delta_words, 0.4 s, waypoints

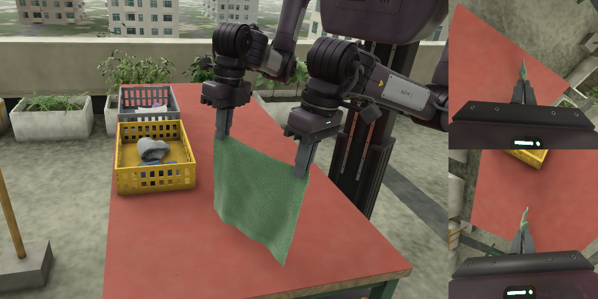R 14 329 702, -5 99 -9, 72 10 69, 4. L 164 324 547, -10 99 -5, -72 -10 -69, 4. Base. Camera 1391, 2 47 88, 100 -5 0

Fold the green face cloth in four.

R right 0 tipaway 0 close 4 L right 0 tipaway 0 close 4
